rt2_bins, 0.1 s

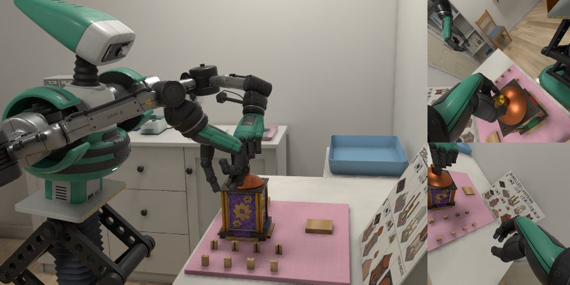R 465 -248 261, 0 1 -100, 86 51 1, 16, tips 15 31 125, 24 62 125, 6 63 126, -10 40 66, -22 39 60. L 439 89 202, 1 0 -100, 11 99 0, 12, tips 16 -28 124, 15 -66 125, 7 -43 70, -9 -40 61, -20 -39 55. Base. Camera 700 -1192 585, -25 94 -24, 97 25 -4

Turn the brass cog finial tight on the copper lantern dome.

0 128 128 128 128 128 128 211 128 128 128 128 128 128 128 128 128 128 128 128 128 128 128 128 128 128 128 127 107 255 128 128 128 128 128 128 128 128 127 128 128 127 128 128 128 128 128 128
